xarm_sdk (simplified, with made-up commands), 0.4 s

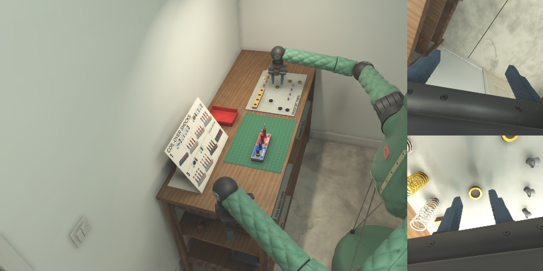R 498 -901 46, 0 0 -100, -95 32 0, 45. L 821 257 231, 0 0 -100, 0 100 0, 110. Base. Camera 755 1018 1395, 10 -73 -67, -99 -3 -12
right.set_servo_cartesian([498.3, -901.2, 45.9, 179.8, 0.2, -108.9])
right.set_gripper_position(345)
left.set_servo_cartesian([821.4, 256.9, 230.5, 179.8, -0.1, -180.0])
left.set_gripper_position(850)
base.move(0.0, 0.0, 0.0)

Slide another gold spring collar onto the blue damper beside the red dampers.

right.set_servo_cartesian([498.5, -901.0, 44.3, 179.9, 0.1, -108.9])
left.set_servo_cartesian([821.2, 257.2, 230.6, 179.9, 0.0, -180.0])
